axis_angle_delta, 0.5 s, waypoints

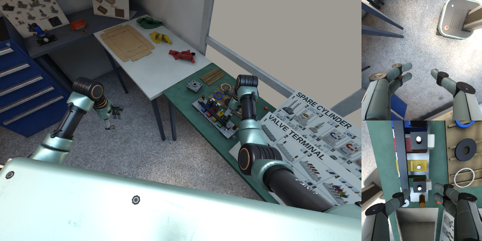R 596 -183 113, 1 -1 -100, 77 -63 2, 48, tips 0 -33 145, 12 32 146, -12 32 146. L 415 386 171, 1 0 -100, -99 -13 -1, 38, tips 0 27 145, 12 -27 146, -12 -28 146. Base. Camera 121 13 788, 50 8 -86, 17 -99 0

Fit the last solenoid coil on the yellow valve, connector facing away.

right position: -12.3 -1.5 1.7; rotation: -0.01 0.02 1.00 22.5; gripper: 5.4; thumb: 0.0 -0.2 0.0; index: 0.0 0.2 0.0; middle: 0.0 0.2 0.0
left position: -9.7 -7.6 2.3; rotation: -0.05 0.05 1.00 5.8; gripper: 3.7; thumb: 0.0 0.1 0.1; index: 0.0 0.1 0.0; middle: 0.0 0.1 0.0
base: 0.0 0.0 0.0
